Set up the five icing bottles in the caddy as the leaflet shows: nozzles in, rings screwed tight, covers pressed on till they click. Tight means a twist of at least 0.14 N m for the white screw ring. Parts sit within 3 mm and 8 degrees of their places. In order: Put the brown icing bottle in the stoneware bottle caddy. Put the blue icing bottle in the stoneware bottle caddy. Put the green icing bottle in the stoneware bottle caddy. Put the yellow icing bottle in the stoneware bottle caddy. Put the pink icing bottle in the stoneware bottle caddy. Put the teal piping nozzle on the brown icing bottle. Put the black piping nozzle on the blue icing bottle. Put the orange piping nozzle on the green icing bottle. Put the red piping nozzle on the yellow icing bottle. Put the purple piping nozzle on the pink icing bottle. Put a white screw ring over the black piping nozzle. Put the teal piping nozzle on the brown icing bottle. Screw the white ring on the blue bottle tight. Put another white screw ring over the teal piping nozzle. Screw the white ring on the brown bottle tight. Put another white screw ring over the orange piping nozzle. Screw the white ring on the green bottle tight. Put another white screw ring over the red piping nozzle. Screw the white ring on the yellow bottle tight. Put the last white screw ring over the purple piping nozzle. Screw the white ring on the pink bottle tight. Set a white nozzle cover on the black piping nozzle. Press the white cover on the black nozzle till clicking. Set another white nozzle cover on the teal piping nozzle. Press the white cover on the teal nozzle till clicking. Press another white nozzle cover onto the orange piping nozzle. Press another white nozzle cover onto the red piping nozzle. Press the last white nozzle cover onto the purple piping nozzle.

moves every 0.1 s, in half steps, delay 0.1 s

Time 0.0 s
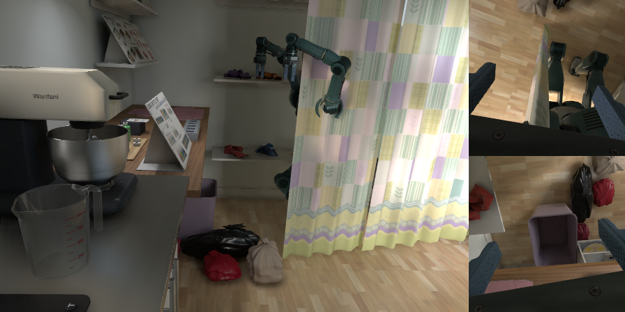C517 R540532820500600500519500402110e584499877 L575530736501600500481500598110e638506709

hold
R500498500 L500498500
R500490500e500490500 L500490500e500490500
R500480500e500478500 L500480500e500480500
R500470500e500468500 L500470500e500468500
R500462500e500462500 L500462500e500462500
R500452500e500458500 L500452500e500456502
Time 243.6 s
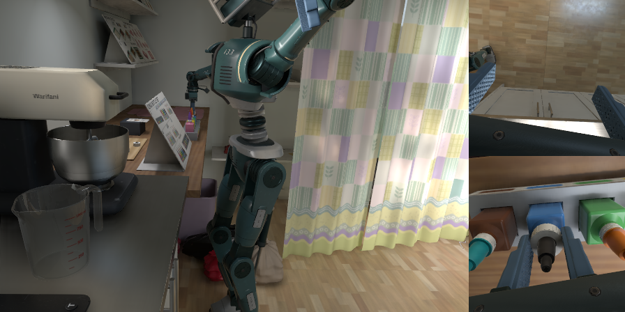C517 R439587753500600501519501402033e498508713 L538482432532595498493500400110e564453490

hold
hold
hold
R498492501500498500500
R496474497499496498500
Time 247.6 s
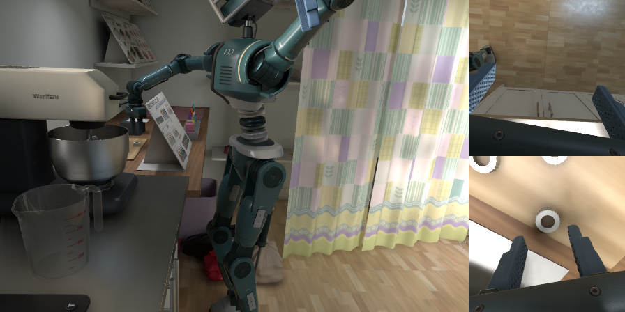C517 R384595648501600500425500567048e435512695 L538482432532595498492500400110e564453490

hold
hold
hold
Re494486497
Re494478497
Re491474496
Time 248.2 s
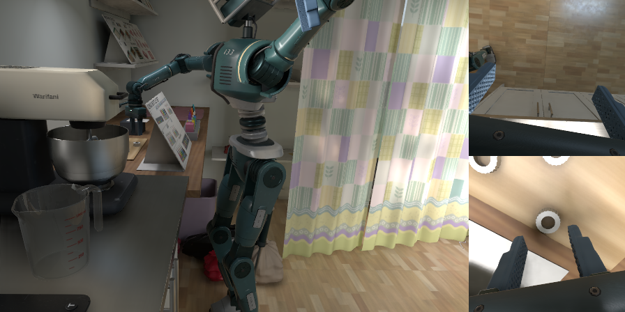C517 R384595648501600500425500566048e435511695 L538482432532595498493500400110e564453490

Re490474494
Re491472491 Le500496500
Re492472490
Re492472490
Re491470489
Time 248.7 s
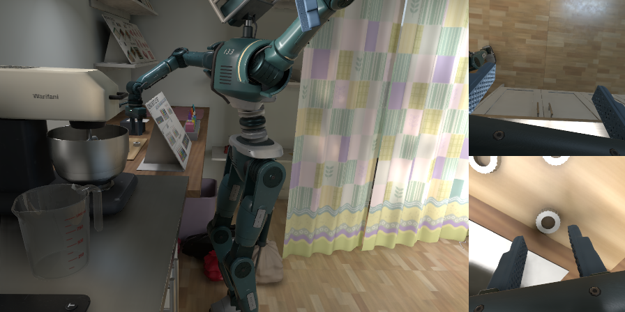C517 R384595648500600500425500566048e432505693 L538482432533595498493500400110e564452490

R501500502e490466487
R501500502e491478489
hold
hold
hold
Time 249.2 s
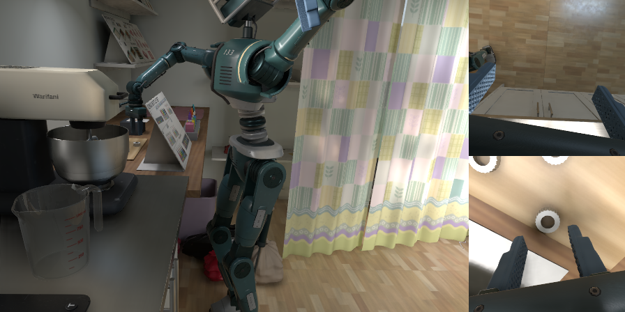C517 R384595648500600500425500566048e430499690 L538482432532595498493500400110e564453490

R500518500
R500536500e494524497
R498552501e490538494
R498558501e490542494
R497548499e492532493
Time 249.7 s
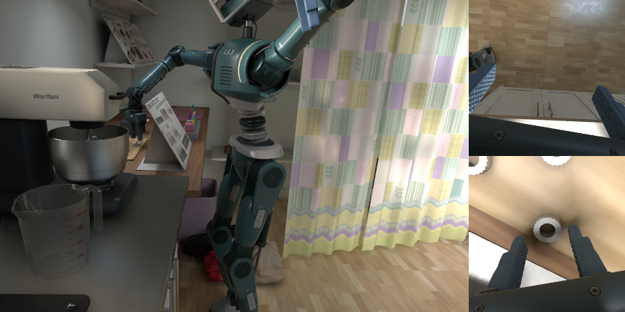C517 R384603648501600500425500566048e429503689 L538482432532595498493500400110e564453490

R500532500e494520494
R499514498e499508498
hold
hold
R500500500500502500475
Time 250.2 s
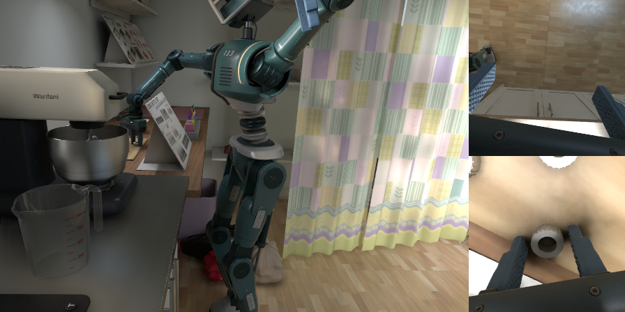C517 R384609648500600500425500566048e427508688 L538482432532595498492500400110e564453490

hold
R500500500500500500500
hold
hold
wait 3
R499486510500498500500
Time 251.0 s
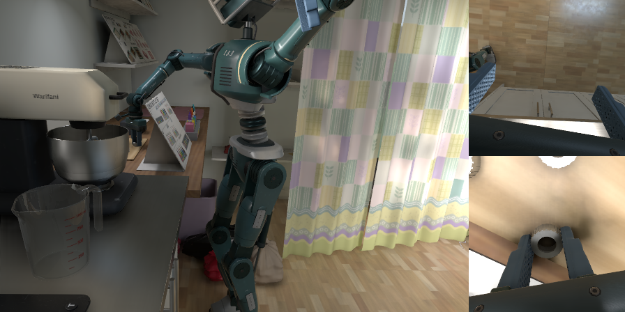C517 R384609648500600500425500566032e427508688 L538482432532595498492500400110e564453490

R497472523500496500500e527504528 Le502500499
R496460550500490500500e545510544
R495460578500486500500
R493460595500482500500
R495462601500480500500
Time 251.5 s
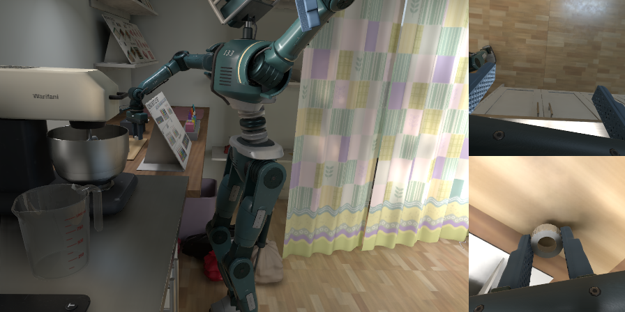C517 R383602658500600500421500561032e435509696 L538482432532595498493500400110e564453490

R499466601500478500500
R503468604501478502500
R507470604501478502500
R512470603502478499500
R516470603502478499500
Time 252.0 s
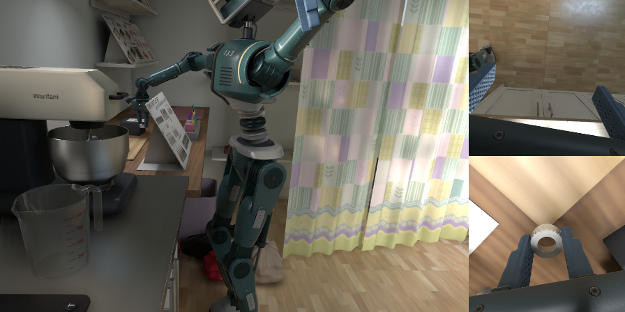C517 R384593684500600500411500545032e450509705 L538482432532595498492500400110e564453490

R521470603500476500500
R527474602500476500500
R530474600502476499500
R535474600503476501500
R540474597501476502500
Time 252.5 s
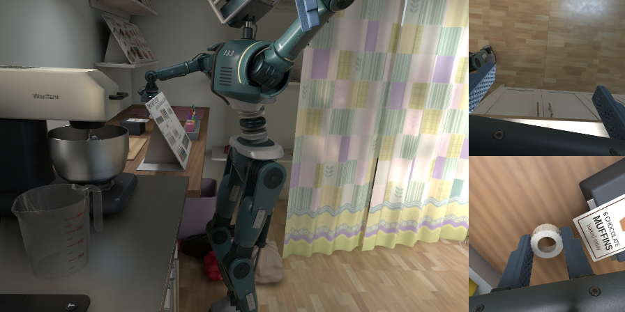C517 R390585711500600500403500525032e463511710 L538482432532595498493500400110e564453490

R545476594500478500500
R550476594502478499500
R554478589502476499500
R558478589502476499500e539508504
R564478586500476500500e534512504
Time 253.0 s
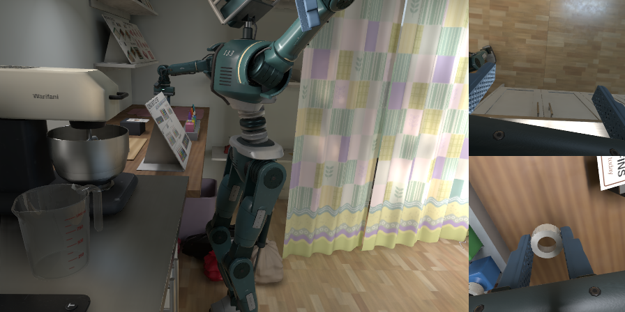C517 R401579734500600500400500507032e473512713 L538482432532595498493500400110e564453490

R567480584500476500500
R570482580502478499500
R573484578502478499500
R575486573502478499500
R574490567502480499500e522502502
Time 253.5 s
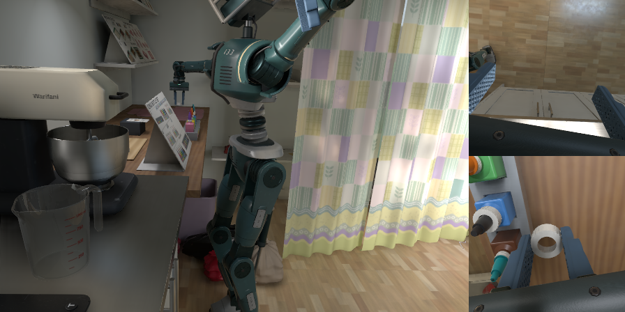C517 R421574757500600500401500484032e482513713 L538482432532595498493500400110e564453490

R565494555500484500500e516504500
R554498543500486500500e510502501
R537502530502490499500e506504499
R521508518502494499500e505504497
R508506507
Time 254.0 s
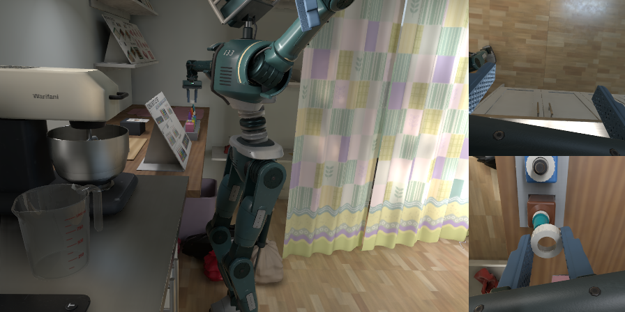C517 R437572770500600500405500470032e486513713 L538482432532595498492500400110e564453490

hold
hold
hold
R502508495
R501518490
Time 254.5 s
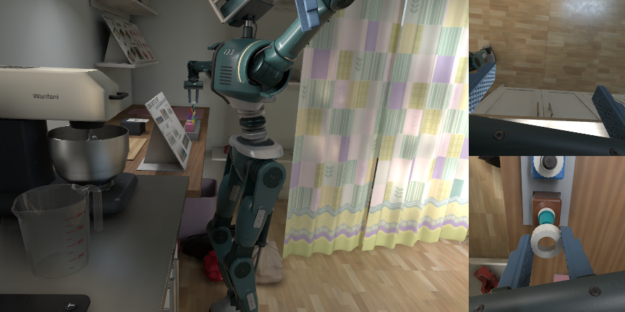C517 R438573771500600500405500469032e486513713 L538482432532595498492500400110e564453490

R502526492
R503530496
R502532499
R500530500
R498526501
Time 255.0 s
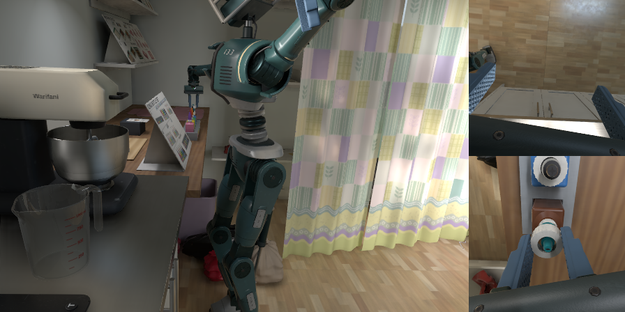C517 R439580770500600500405500469032e487515713 L538482432532595498493500400110e564453490

R500524500
R500518500
R500514500
hold
hold
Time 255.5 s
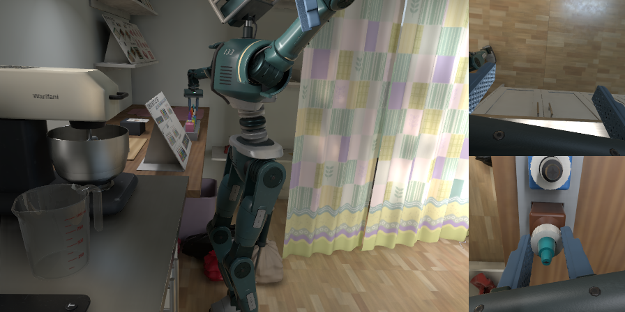C517 R439585770501600500405501469032e486517713 L538482432532595498493500400110e564453490

hold
R500504500499544503500e504508500
R499504498499586503500
R497504499499606503500
R498504501500608500500e501504497
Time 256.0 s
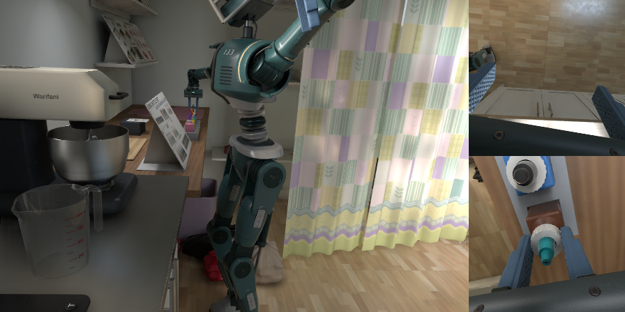C517 R439585770500600500400500507032e486518713 L538482432532595498492500400110e564453490

R498504501500608500500
R498504501498608501500
R498504501498608501500
R498504501500608500500e498502501
R498504501500608500500
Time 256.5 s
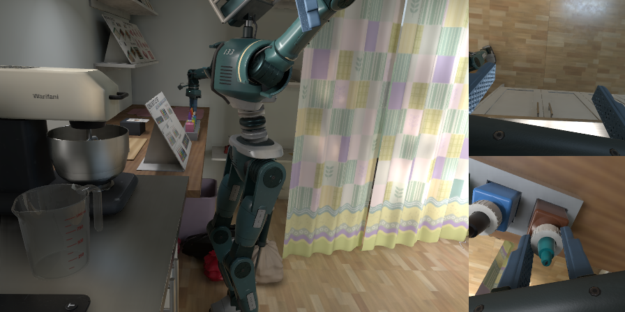C517 R439585770500600500449500586032e485517713 L538482431532595498493500400110e565453490

R498504501500608500500e503506496
R499504503500608500500
R501504502500608500500
R501504502500608500500e502506499
R501504502500608500500
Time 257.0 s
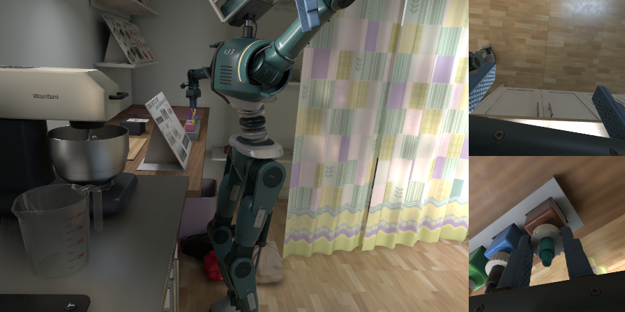C517 R438585770500600500542500591032e485518713 L538482431532595498493500400110e565452490

R501504502498608501500
R501504502498608501500
R501504502500608500500e499504503
R500504500500608500500
R501504502498608501500
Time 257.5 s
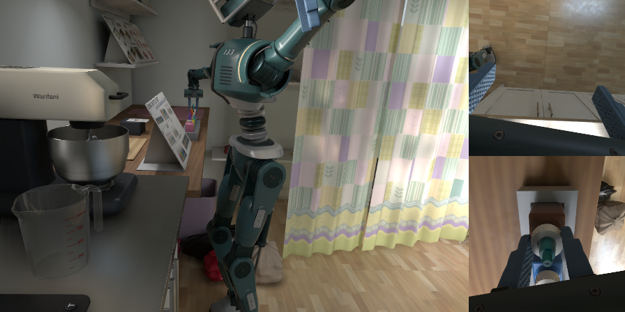C517 R439585770500600500596500526032e485518713 L538482431532595498493500400110e564453490

R501504502498608501500e498502501
R500504500500608500500
R500504500500608500500
R502504499498608501500e503506501
R502504499498608501500
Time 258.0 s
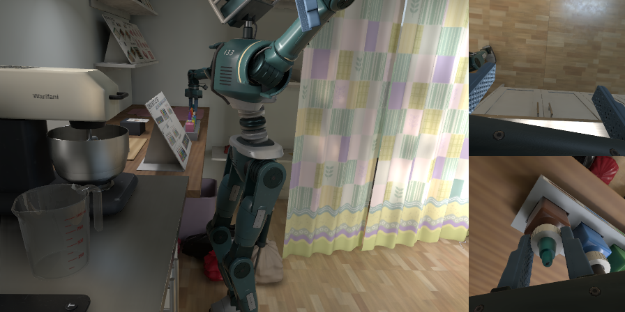C517 R439586770500600500570500428032e486518713 L538482432532595498492500400110e564453490

R500504500498608501500
R502504499498608501500e501504502
R502504499500608500500
R500504500498604501500
R500504500498584501500e501508497
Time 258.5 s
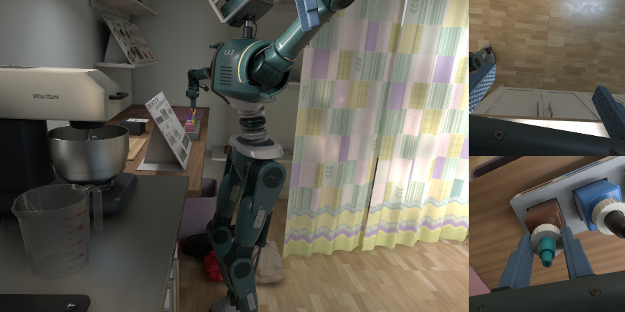C517 R439586770499600500481500402032e486519713 L538482432532595498493500400110e564453490

R500504500498560501500
R500504500498532501500
R502504499500512500500
hold
hold
